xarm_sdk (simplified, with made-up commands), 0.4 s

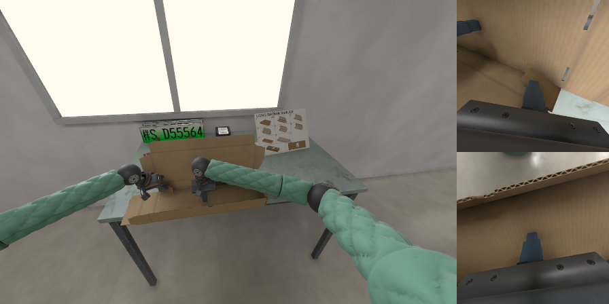R 730 28 875, 0 0 -100, -3 100 0, 0. L 793 224 918, 38 -45 -81, 16 89 -42, 0. Base. Camera 151 -10 1536, 83 -12 -55, -14 -99 0
right.set_servo_cartesian([729.8, 27.9, 874.9, -179.9, 0.0, -178.4])
right.set_gripper_position(0)
left.set_servo_cartesian([793.2, 224.3, 917.7, -152.7, 24.2, -178.2])
left.set_gripper_position(0)
base.move(0.0, 0.0, 0.0)

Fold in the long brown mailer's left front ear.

right.set_servo_cartesian([728.5, 28.7, 865.7, -179.8, 0.0, -178.3])
left.set_servo_cartesian([719.5, 270.1, 956.8, -149.2, 17.8, -178.2])
base.move(0.1, -0.1, -0.1)
